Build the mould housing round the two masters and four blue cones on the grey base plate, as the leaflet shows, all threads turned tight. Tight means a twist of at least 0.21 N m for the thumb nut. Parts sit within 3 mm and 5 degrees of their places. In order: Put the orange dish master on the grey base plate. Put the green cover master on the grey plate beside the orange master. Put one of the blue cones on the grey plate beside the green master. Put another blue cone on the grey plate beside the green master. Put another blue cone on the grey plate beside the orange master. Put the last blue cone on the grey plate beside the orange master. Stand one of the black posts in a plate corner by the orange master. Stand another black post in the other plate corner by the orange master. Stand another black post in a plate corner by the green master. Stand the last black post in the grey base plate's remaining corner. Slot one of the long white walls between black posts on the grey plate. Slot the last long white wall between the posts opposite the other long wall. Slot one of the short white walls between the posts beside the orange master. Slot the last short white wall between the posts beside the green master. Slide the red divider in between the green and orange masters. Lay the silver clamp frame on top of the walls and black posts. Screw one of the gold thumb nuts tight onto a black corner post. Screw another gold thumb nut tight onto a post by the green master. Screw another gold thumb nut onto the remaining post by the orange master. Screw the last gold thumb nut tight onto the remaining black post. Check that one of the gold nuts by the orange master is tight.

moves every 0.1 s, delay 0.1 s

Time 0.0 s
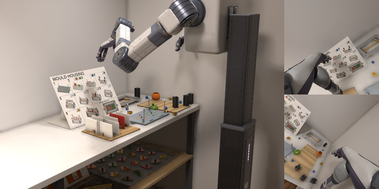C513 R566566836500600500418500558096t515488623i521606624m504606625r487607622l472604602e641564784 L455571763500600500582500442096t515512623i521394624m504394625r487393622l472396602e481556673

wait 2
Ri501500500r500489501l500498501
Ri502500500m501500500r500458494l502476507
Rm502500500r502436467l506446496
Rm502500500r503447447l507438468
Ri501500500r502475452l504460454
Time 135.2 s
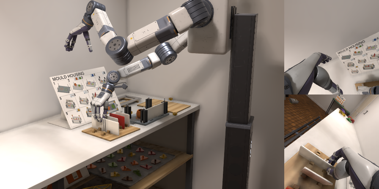C513 R447638709500600500436500423009t515535624i524558626m507559626r490540566l478539559e531560757 L422549718500600500591500460096t515512623i521394624m504394625r487393622l472396602e476541643

Rt500505500i500494500m500494500
Rt500505500i500494500m500494500
Rt500502499i500497499m500499499
Rt501510496i499495497m499497497r500500499l501500499
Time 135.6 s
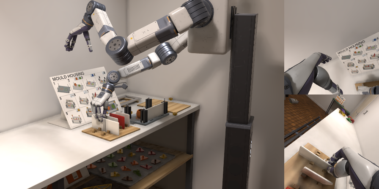C513 R447638709500600500436500424002t515537625i524554627m507554626r490540566l478539559e531560757 L422549718500600500591500460096t515512623i521394624m504394625r487393622l472396602e476541643

Rt502519492i497492496m499494496r500500497l501500497
Rt503524490i497489495m499491495
Rt503522491i497488495r500500497
R500497500m499490495r500500497l501501498
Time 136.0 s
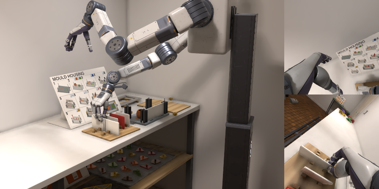C513 R447638709500600500436500424000t515539624i524554626m506554625r490540563l479539557e531560757 L422549718500600500591500460096t515512623i521394624m504394625r487393622l472396602e476541643

R500486500l501501498
R500473500r500500497l501501498
R500460500r500500497l500500498
R500453501e499487526
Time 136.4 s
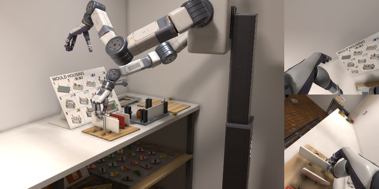C513 R447630709500600500436500424000t515539624i524553626m506554625r490540560l479540554e532559763 L422549718500600500591500460096t515512623i521394624m504394625r487393622l472396602e476541643

R501450501r500501497l500500498e497485525
R501449502e497484523
R505452507e501485524
R509455514500498500500m499491496r500501499l500501499
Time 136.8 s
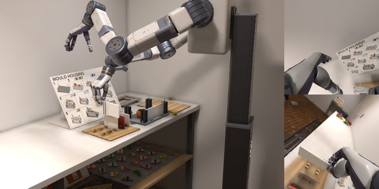C513 R447610710499600500436500424000t515539624i524553626m506554625r490541557l479540552e531552773 L422549718500600500591500460096t515512623i521394624m504394625r487393622l472396602e476541643

R515465521500487500500
R519475528500474499500
R524486535500467499500r499501499l500501499
R527493540499465499500
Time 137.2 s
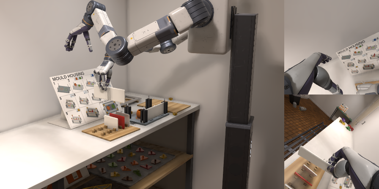C513 R454596720499600501456500410000t515539624i524553626m505554625r490541557l479541551e534547784 L422549718500600500591500460096t515512623i521394624m504394625r487393622l472396602e476541643

R530498544499464499500
R531500547500464499500
R532501547500464499500
R532501546500464499500
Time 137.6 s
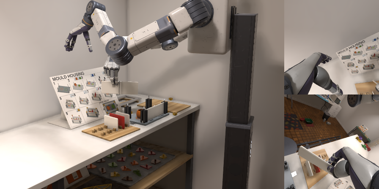C513 R467595738499600500504500400000t515539624i524553626m505554625r490542556l478542551e538544791 L422549718500600500591500460096t515512623i521394624m504394625r487393622l472396602e476541642

R532500547500464499500
R532501547500464499500e505488514
R530504545500465499500e505488513
R529507542500465499500i496487494r500501500
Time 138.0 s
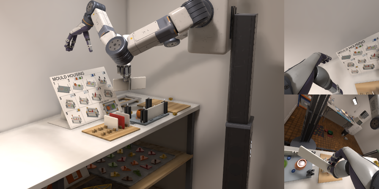C513 R480595757499600500552501415000t515539624i524553626m505554625r490542556l478542551e541540797 L422549718500600500591500460096t515512623i521394624m504394625r487393622l472396602e476541643

R524514535500470499500
R519522527500477499500
R513533519500486499500
R508539511
